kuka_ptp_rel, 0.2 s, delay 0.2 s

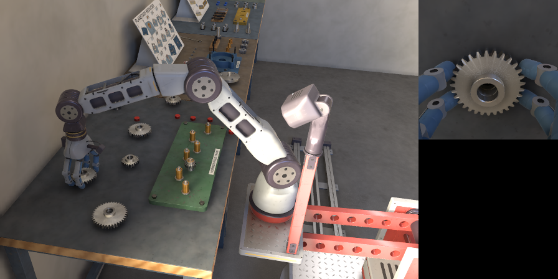R joints -18 35 72 0 73 -66, 935 197 20, 0 0 -100, 12 99 0, 65, tips 18 -41 147, 18 40 147, -18 40 147, -18 -41 147. Torso joints 185. Base. Camera 403 1108 826, 12 -82 -55, -99 -17 3

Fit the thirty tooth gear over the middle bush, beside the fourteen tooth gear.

PTP_REL {A1 0.14, A2 -1.52, A3 -0.59, A4 -0.03, A5 2.19, A6 2.87}
GRIP(48.3)
